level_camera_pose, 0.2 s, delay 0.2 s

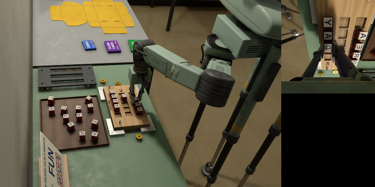R 92 816 960, 0 100 0, -96 0 -27, 20. Base. Camera 879, 9 63 77, 99 -14 0
R523704490500600500404500473020 B500500500

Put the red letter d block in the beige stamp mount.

R523705490500600500404500473010
